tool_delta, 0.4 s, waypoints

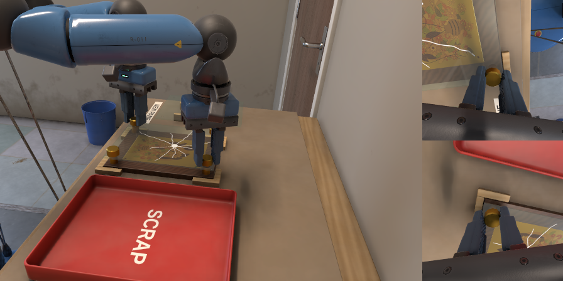R 10 335 554, 0 100 0, -96 0 -29, 24. L -159 334 714, 0 100 0, -90 0 44, 24. Base. Camera 401, 3 47 88, 100 -5 0

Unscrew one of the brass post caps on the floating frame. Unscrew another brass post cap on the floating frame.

R500500500500500401510 L500501500500500401510 B500500500
